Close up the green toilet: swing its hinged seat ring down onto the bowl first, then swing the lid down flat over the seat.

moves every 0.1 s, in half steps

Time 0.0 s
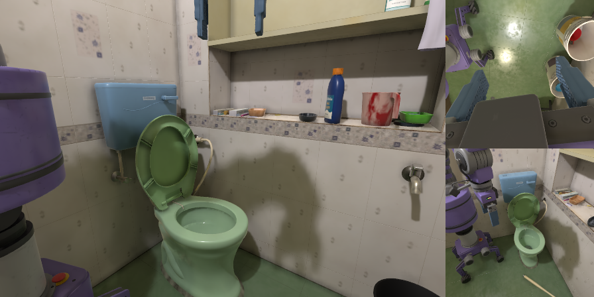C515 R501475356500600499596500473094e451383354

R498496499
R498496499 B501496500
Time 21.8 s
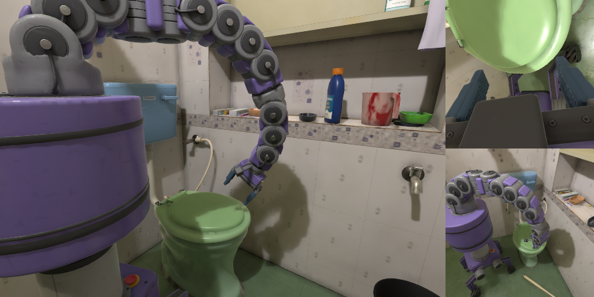C515 R510592437456584531569554452094e523484406

hold
hold
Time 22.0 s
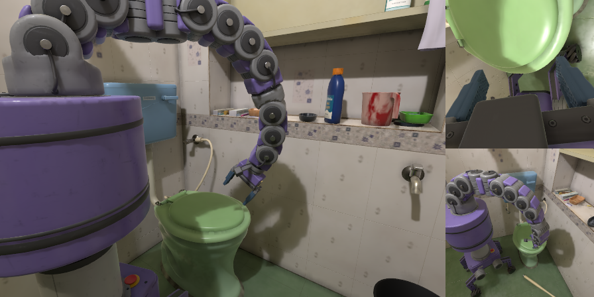C515 R510592437456584531569554452094e522484406

R498496499
hold
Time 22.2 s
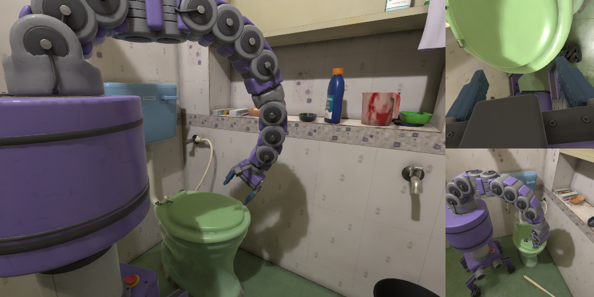C515 R510592437456584531569554452094e522484406

hold
hold
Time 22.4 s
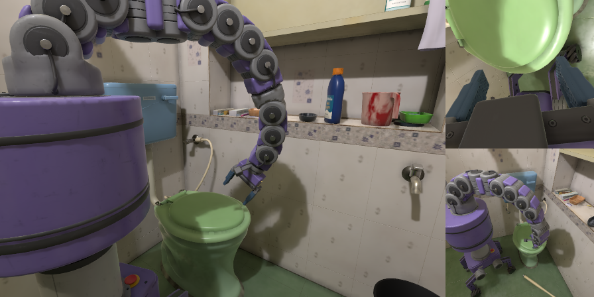C515 R510592437456584531569554452094e522483406

hold
hold
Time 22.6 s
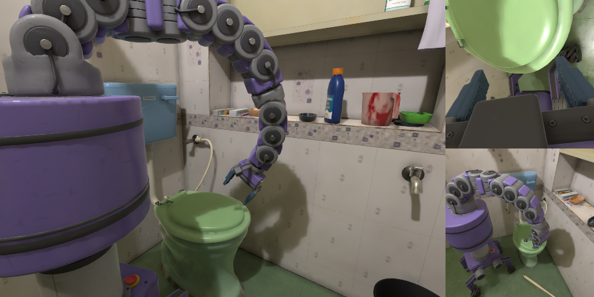C515 R510592437456584531569554452094e522483406

hold
hold
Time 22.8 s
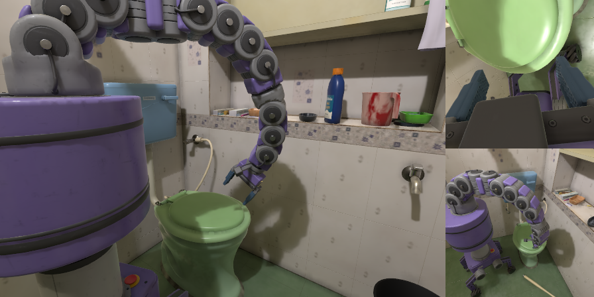C515 R510592437456584531569554452094e522483406

done
